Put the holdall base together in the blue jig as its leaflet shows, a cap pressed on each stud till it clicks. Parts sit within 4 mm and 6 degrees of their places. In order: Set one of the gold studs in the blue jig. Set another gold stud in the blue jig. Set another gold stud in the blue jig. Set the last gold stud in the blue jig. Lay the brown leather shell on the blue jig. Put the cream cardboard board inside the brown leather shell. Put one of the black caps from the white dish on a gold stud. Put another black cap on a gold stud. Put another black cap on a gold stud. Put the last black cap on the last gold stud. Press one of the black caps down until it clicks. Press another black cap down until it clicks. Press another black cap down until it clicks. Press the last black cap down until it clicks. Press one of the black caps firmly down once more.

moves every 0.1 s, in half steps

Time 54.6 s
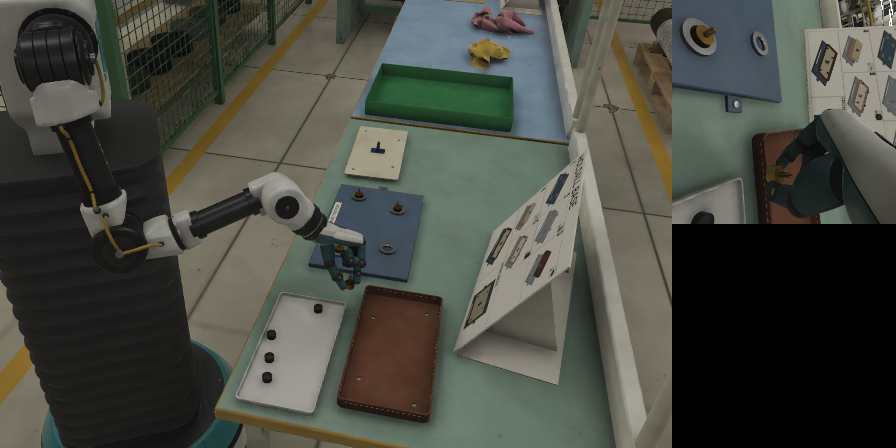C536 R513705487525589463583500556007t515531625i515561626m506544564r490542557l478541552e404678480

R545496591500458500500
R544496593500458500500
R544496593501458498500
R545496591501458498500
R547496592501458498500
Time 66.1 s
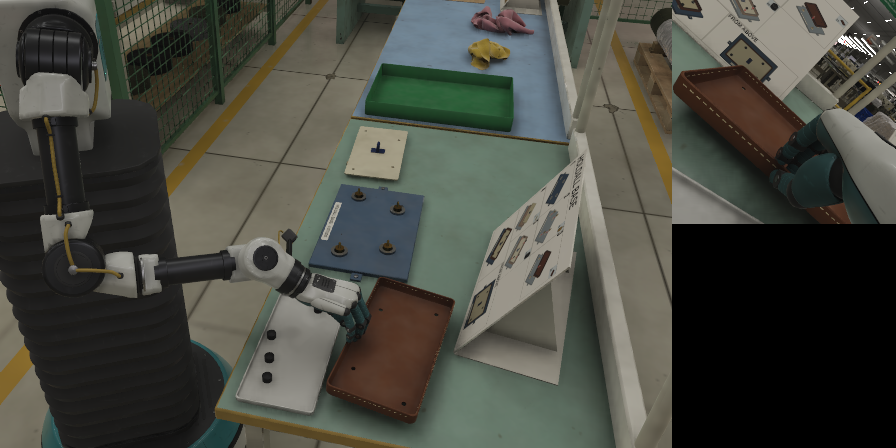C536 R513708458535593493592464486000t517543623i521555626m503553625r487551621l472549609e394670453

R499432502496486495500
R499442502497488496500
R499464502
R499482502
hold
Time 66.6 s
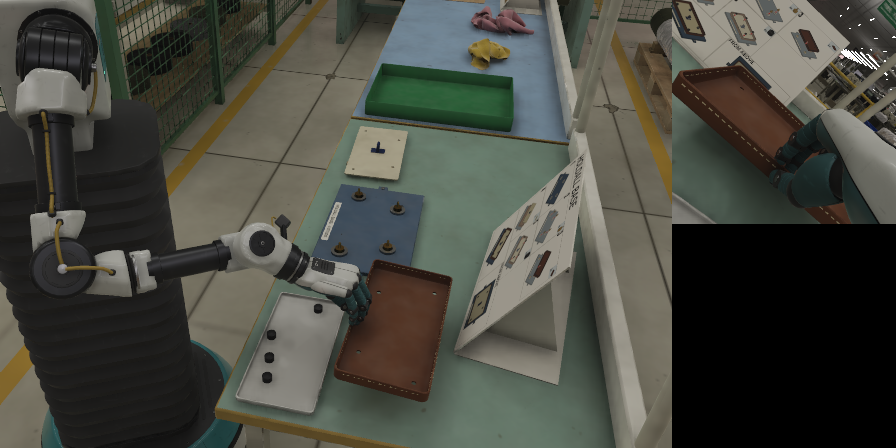C536 R513699458537593494592463493000t517543624i521555626m505553625r487552621l473549609e394664444

hold
hold
hold
R501498503t501532483i498475488m500491495r501496498l500499500
hold
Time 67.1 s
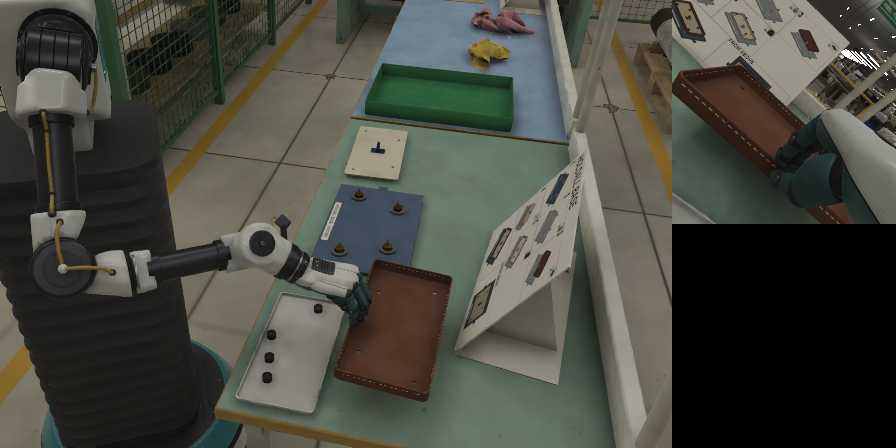C536 R513699458537593494592463493000t517543624i521555626m505553625r487552621l473549609e394664444

R499498502
hold
hold
hold
R496492520498490499500t500531483i499474487l499501500
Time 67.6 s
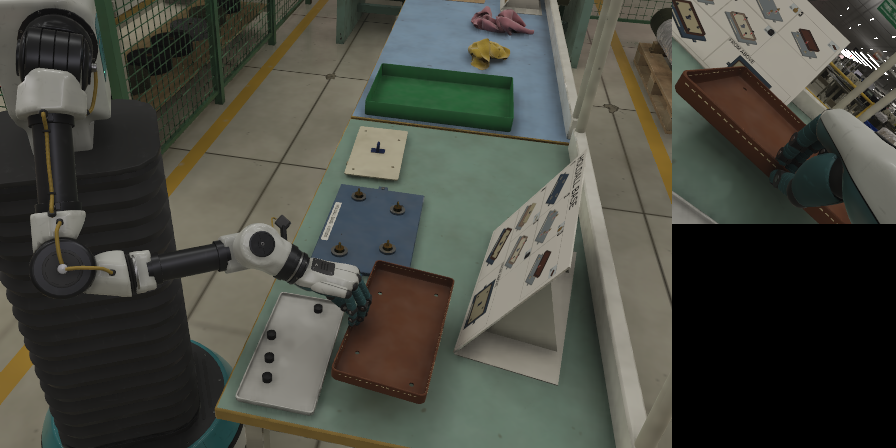C536 R513699458537593494592463493000t517543624i520555626m505553625r488551621l473548609e394664444

R489486540498480499500
R481482558499470497500
R477480567499466497500
R476480572500464500500
R477480574500462500500
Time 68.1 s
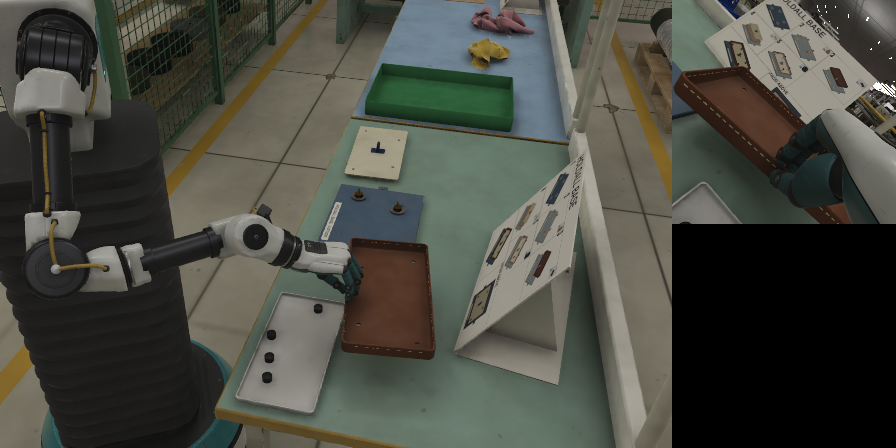C536 R508696472538593503591462517000t516543624i521555626m505553625r488551621l472549609e391664443

R478480572500462500500
R479480571501464498500
R482482561501470498500
R487484548500476500500
R492490527500486500500
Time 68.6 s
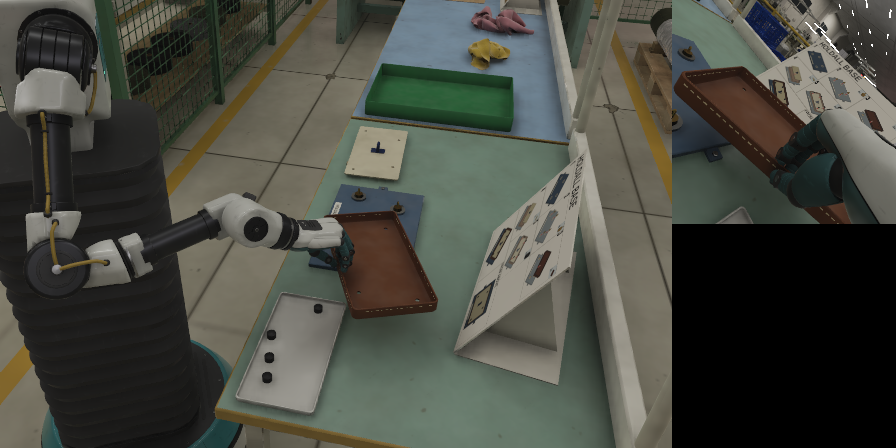C536 R504693487536592512584462539000t516543624i521555626m505553625r488551621l472549609e391664444

R498492512t499531483
hold
hold
hold
B501500503
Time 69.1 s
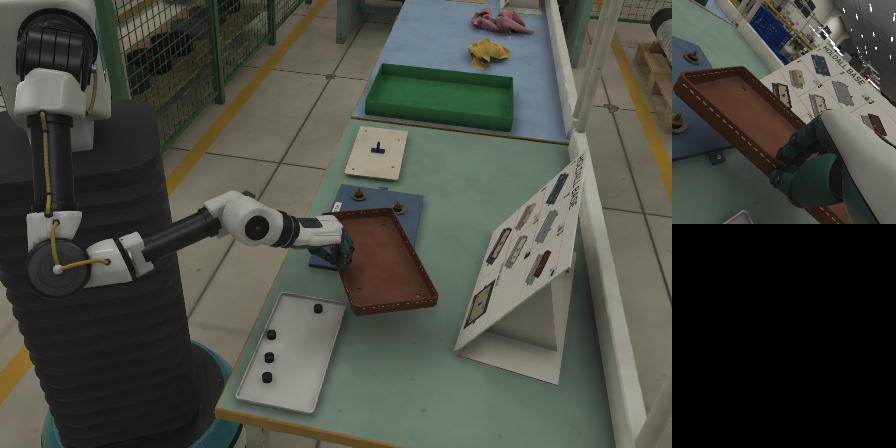C536 R504692487536592513584462540000t516543624i521555626m505553625r488551621l472549609e392664444

B502498509
B504496518
B506494527
R502500501 B509493537
Rt498530484l501499500 B511491546
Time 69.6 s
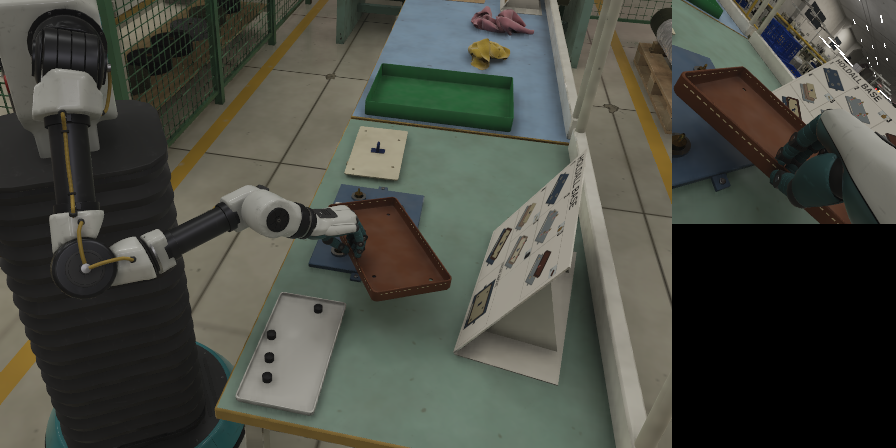C536 R511692498535592516580462547000t516543624i521555626m505553625r488551621l472549609e402664444

B513489554
B515488561
B516487567
B518486573
B519485578
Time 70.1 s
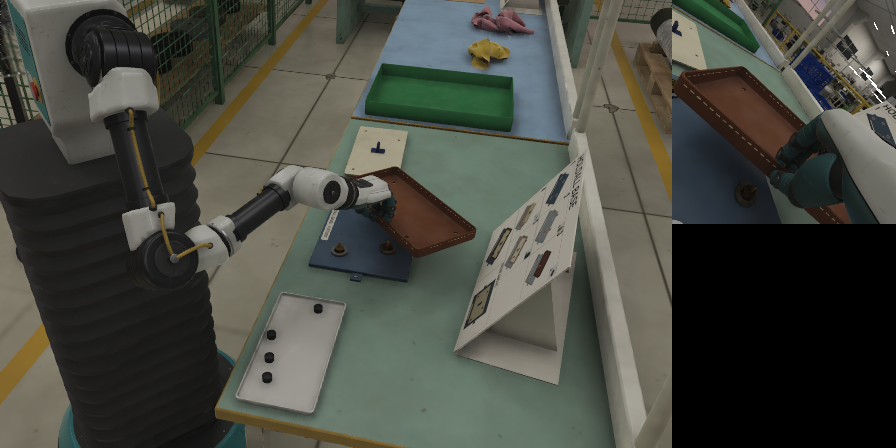C536 R525693525530592523568462563000t516543624i521555626m505553625r488551621l473549609e432664450

B520484581
B521484584
B521484584
B520484583
B520484581
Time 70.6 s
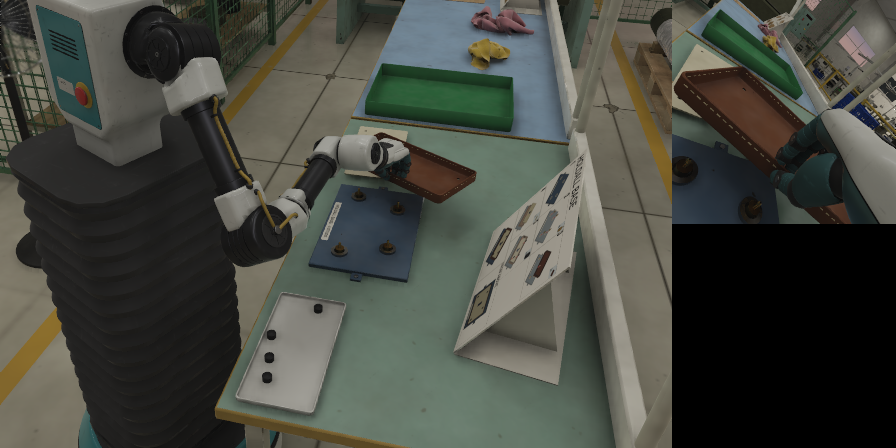C536 R536693571521593532543462582000t516543624i521555626m505553625r488551621l473549609e468665468

R496494502502498499500 B520485580
B518486576
B517486572
B516487565
B515488560
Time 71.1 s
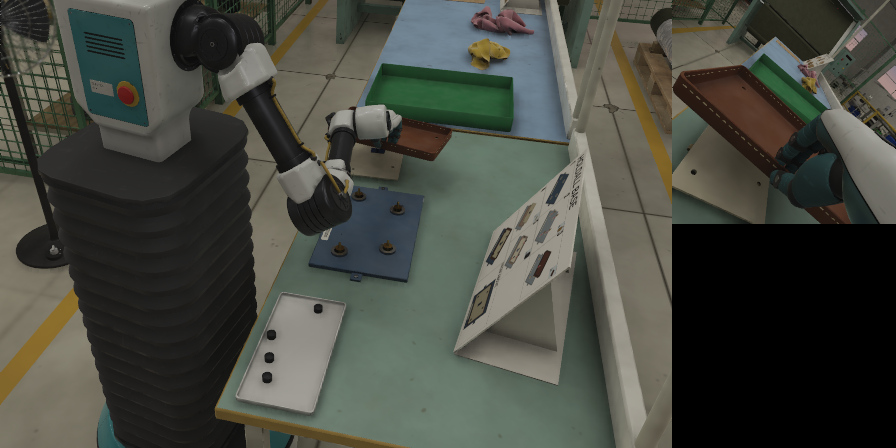C536 R532692609511592537520462590000t516543624i521555626m505553625r488551621l473549609e495664492

B513490552
B510492542
B508493534
B506495525
B503497515
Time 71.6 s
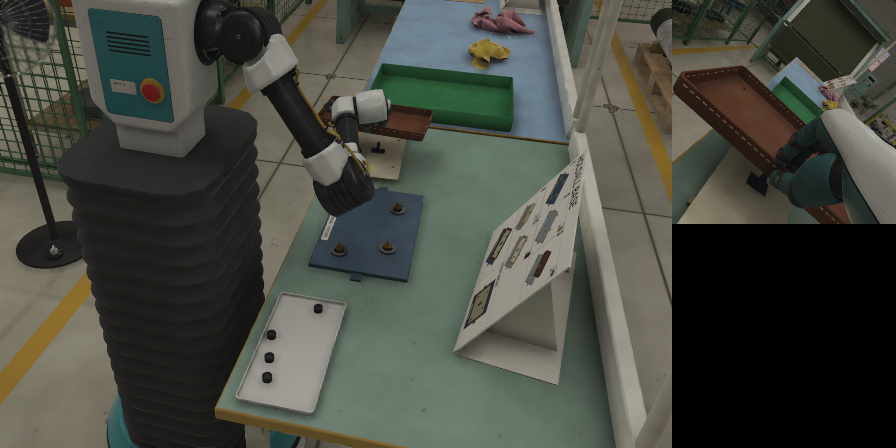C536 R527693628507592538508462592000t516543624i521555626m505553625r488551621l473549609e507664508

Rt497529484i498473486r501497499l499500500
hold
hold
hold
Ri497475487m500492496r500496498l501500500
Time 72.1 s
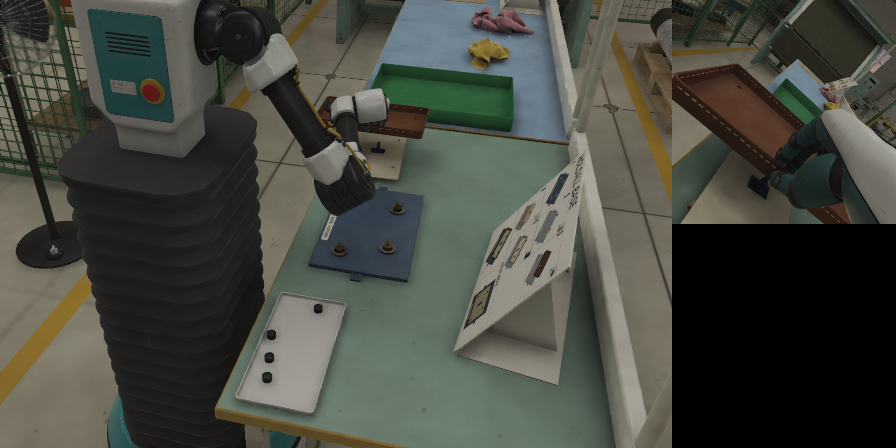C536 R526692628507592538507462592000t516542624i521554626m504553625r488552622l472549609e507664509

hold
hold
hold
E497500
E482499
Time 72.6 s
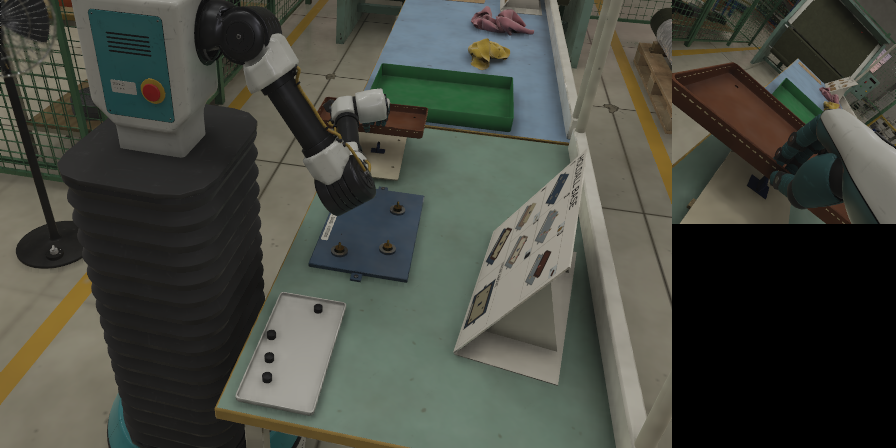C536 R526693628507592538507462592000t516542624i522554626m504553625r487552622l473549609e507664509

E454498
E419496
E387495
E365494
E355494
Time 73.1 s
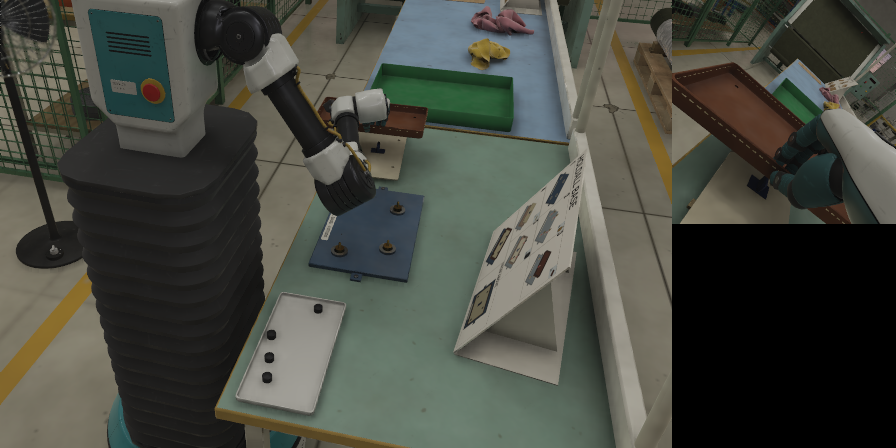C536 R526693628506592538507462592000t516542624i522554626m504553625r487552622l473549609e507664509

E359494
Rt497530485r501495498l501499499 E375495
E404496
E440497
hold
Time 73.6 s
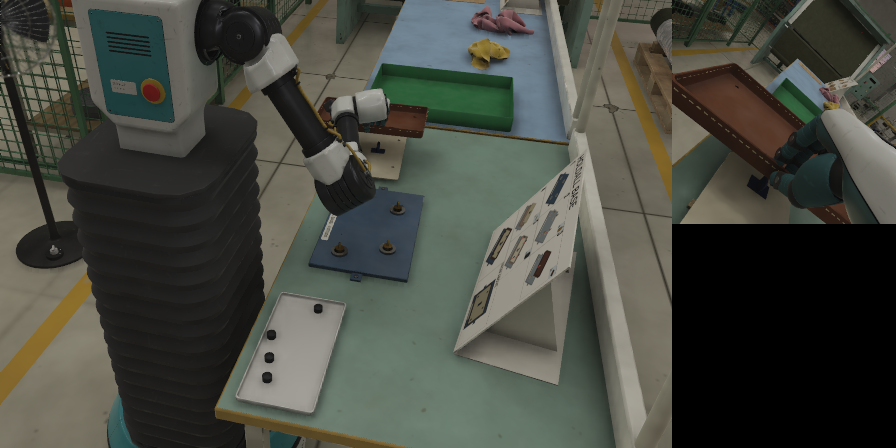C536 R526692628506592538507462592000t515541624i522554626m504553625r487552622l473549609e507664509

hold
hold
hold
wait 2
R532498494500492500500
R564500488500484500500
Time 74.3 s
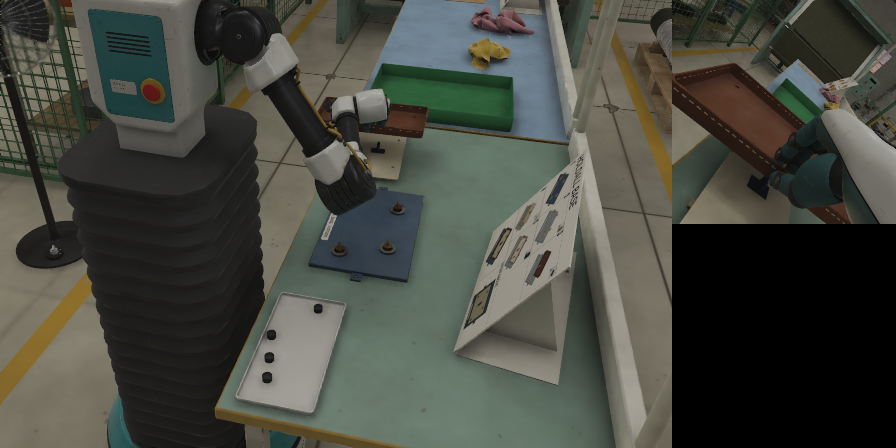C536 R527693628506592538506462592000t515541624i522554626m504553625r487552622l473549609e510662509

R582500484501480498500
R575500484502482501500
R567498487502484501500
R562496489502486501500
R557496489501486498500
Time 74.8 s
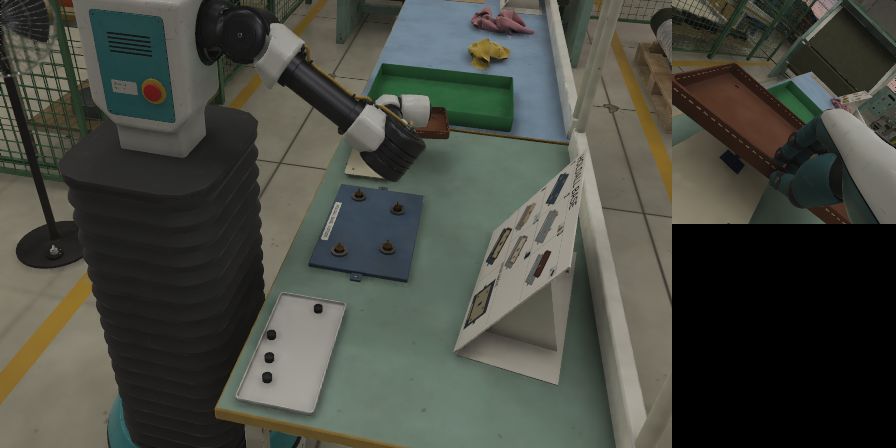C536 R545694624500592538492462592000t515541624i522554626m504553625r487552622l473549609e530640508

R553496489501486498500
R551498488500488500500
R548496489502488501500
R555498485500484500500t498530485r501494497
R570498477503476499500
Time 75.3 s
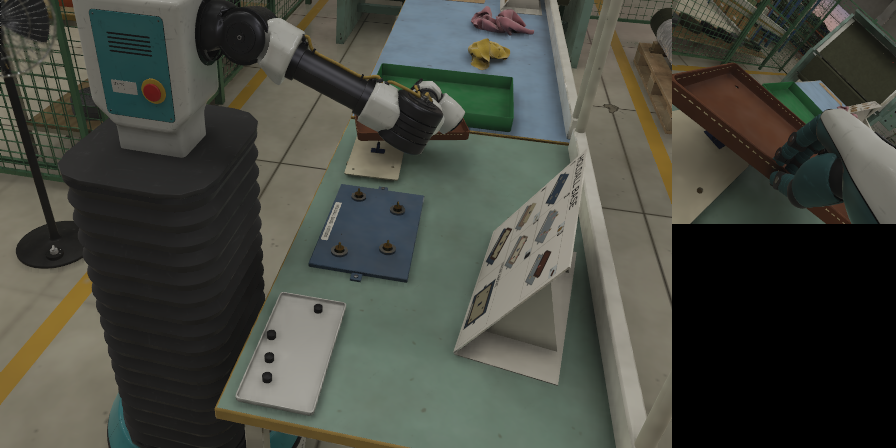C536 R559694621496592538482462591000t515541624i522554626m504553625r487552622l473549609e536630513

R580498467502468501500
R575498455504462502500
R559500445502458501500
R538504434503456499500
R518504429500456500500
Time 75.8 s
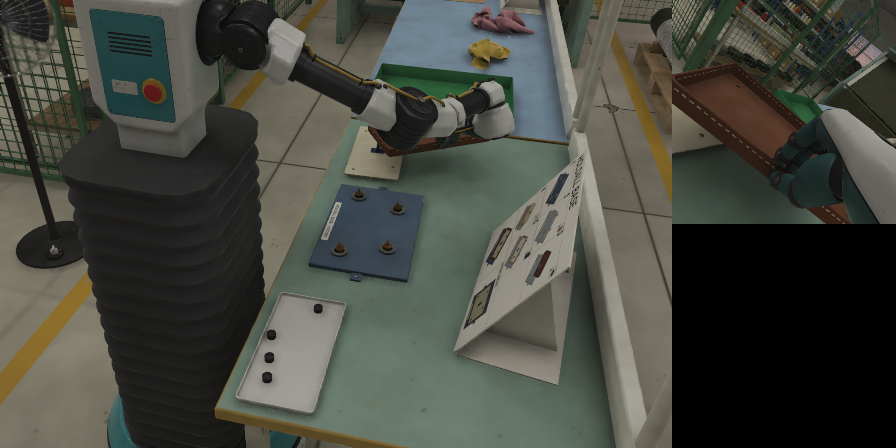C536 R576695609485592537456460581000t516541624i522554626m504553625r488552622l473549609e536636528

R495504421500456500500
R477502417500456500500
R462504411500456500500
R453504407500456500500
R448504404498456499500
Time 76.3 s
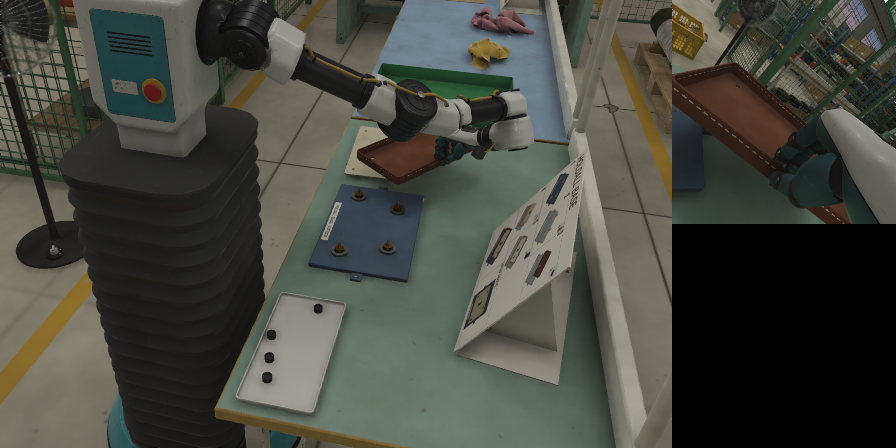C536 R571697590473591530431459560000t516541624i522554626m504553625r488552622l473549609e537634532

R445502405498456499500l499500500
R442502406498456499500
R442502406500456500500
R444502407500456500500
R444502407499456502500
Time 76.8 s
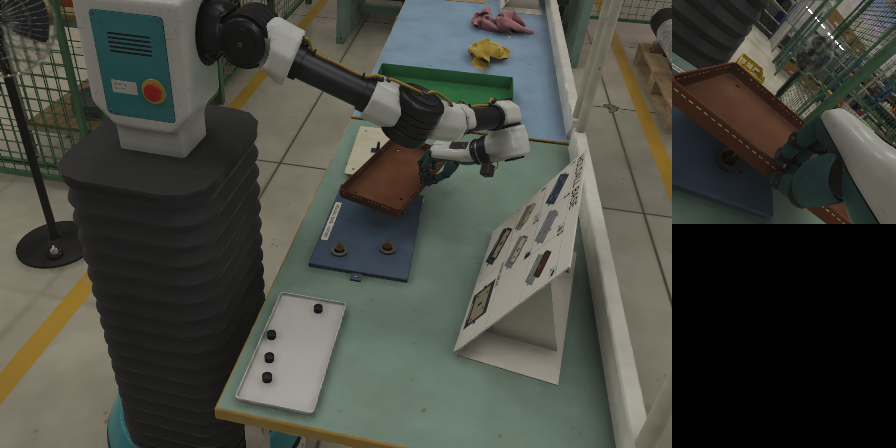C536 R560698570465592521415460535000t516541624i522554626m504553625r488552622l472549609e538630518

R444502407499456502500
R445502409497456501500
R450502421498460499500
R457502434497468501500i497475486l501499500
R472500459499480502500
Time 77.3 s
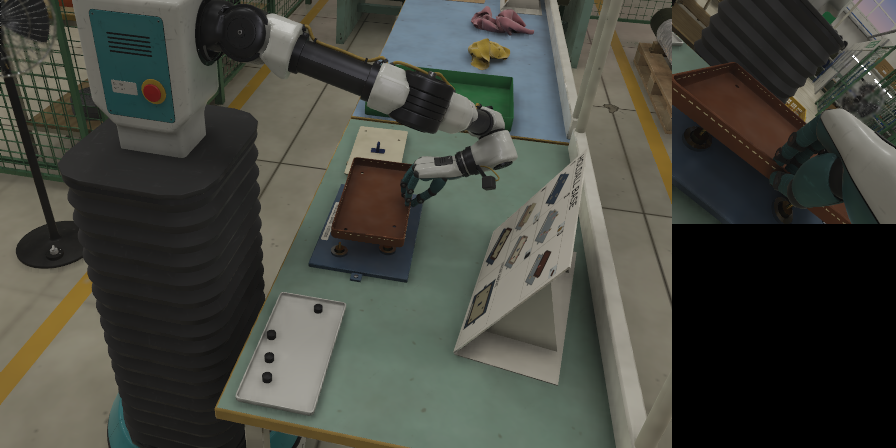C536 R548700548460592507408460502000t515541624i522554626m504553625r488552622l472549609e540618510

hold
hold
R496494498
hold
hold
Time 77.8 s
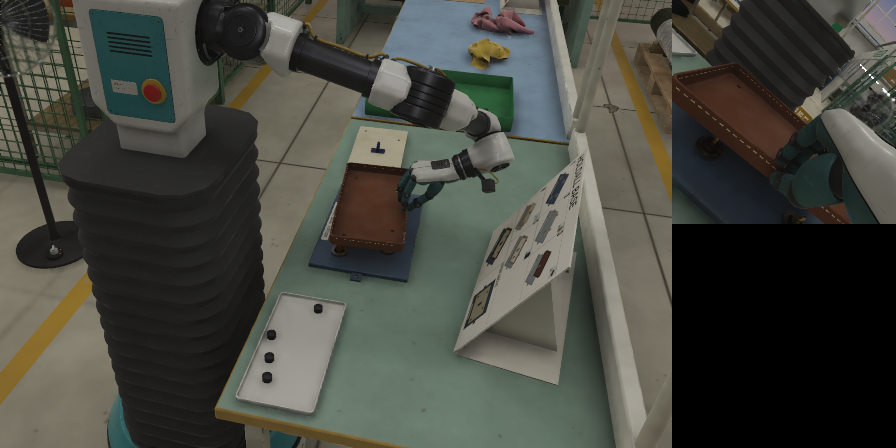C536 R546700546460591505409460499000t515541624i521554626m504553625r488552622l473548609e540617510

R496502500497506501500
R494512499496510500500
R494520499496512500500
R494522499496510498500
R496514500498508499500
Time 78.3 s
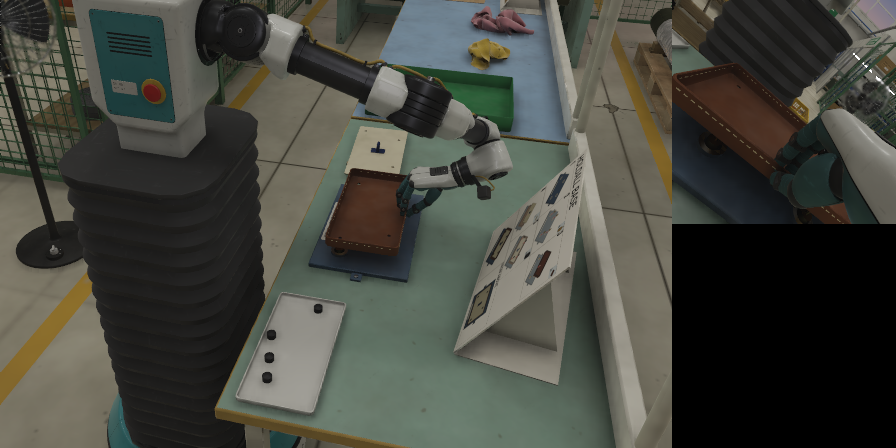C536 R546704546460592505409460506000t515541624i521554626m504553625r488552622l473548609e539621509

hold
hold
Rt499530485i498474486l499500500
hold
hold
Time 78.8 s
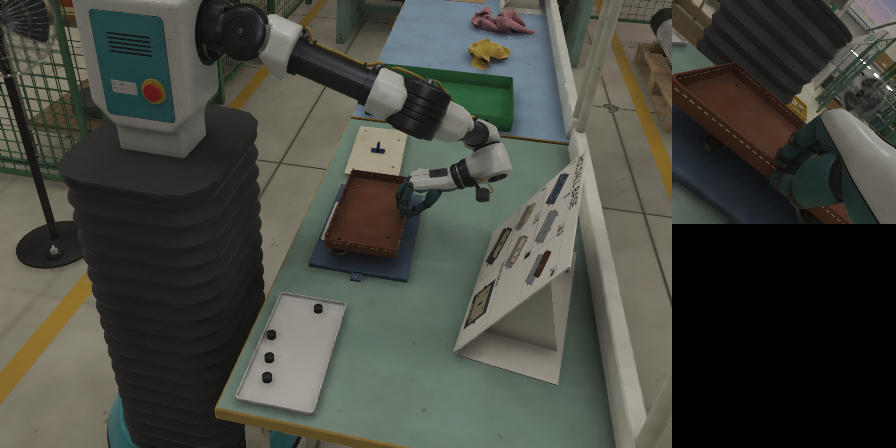C536 R546705546461592506409460508000t515541624i521554626m504553625r488552622l472548609e538621508

hold
R496492498
hold
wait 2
R496494503
hold
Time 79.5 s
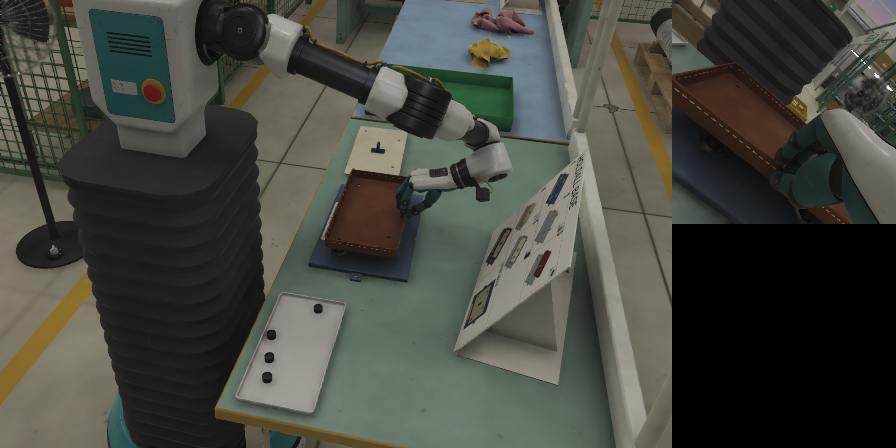C536 R546705546461592506409460508000t515541624i521554626m504553625r488552622l472549609e538621508

R498494504
R497496501
R497500501
R496504500m501493496l501500500
R497508501
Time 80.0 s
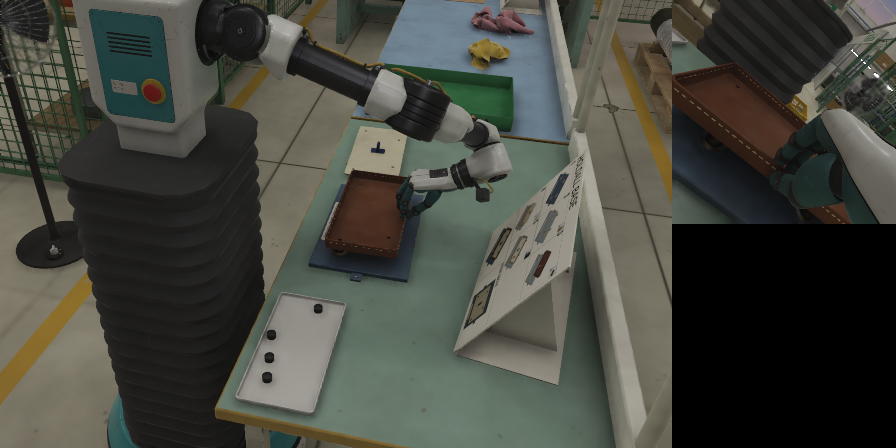C536 R546706546461592506408460508000t515541624i521554626m504553625r488552622l472549609e538623508

R496510500
R496512503
R495510502
R497508501
R496508498t499523490i498481491m500495498r501495498
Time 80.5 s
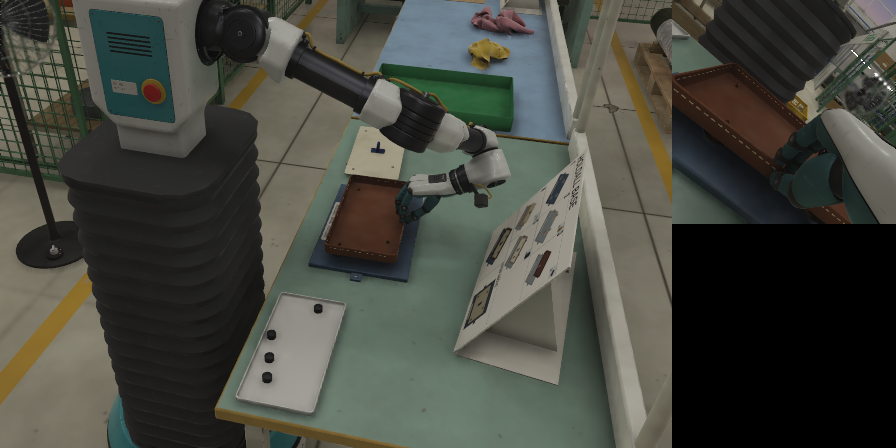C536 R546710546461592506409460508000t515541624i521554626m505553625r488552622l473549609e536628509

Rt499508497i499493497m500498499r500498499
Rt500499500i500501500m500501500r500501500l500501500
Rt500497500i500503500m500503500r500503500l500504500
Rt500495500i500504500m500505500r500504500l500505500
Rt499490500i500510500m500510500r500509499l499515500
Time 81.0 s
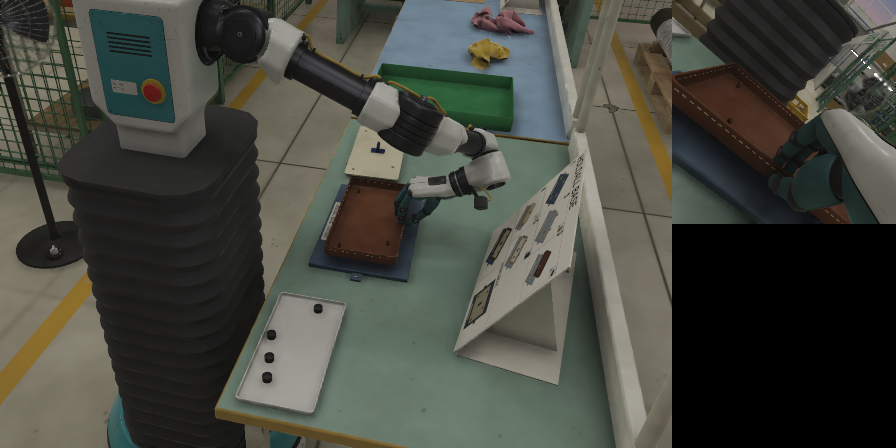C536 R546710546461592506409460508004t516538624i521557626m504556625r487555622l473552609e535629509

Rt499491500i500508500m500508500r500509500
Rt500495500i500504500l500510500
Rt500499500m500501500l500504500
R497496501
hold
hold
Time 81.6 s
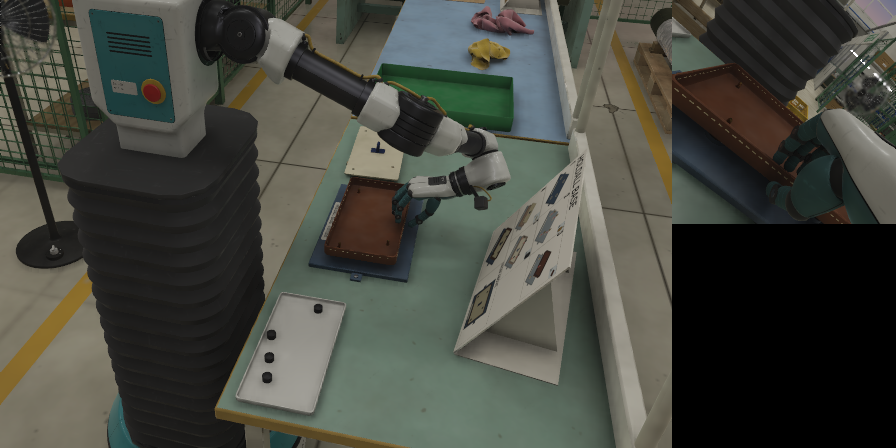C536 R546710546460592506409460508018t515530624i521564626m504564625r487563622l472565609e535629509

R499470502
R501446507
R510426525
R517428542
R521440551
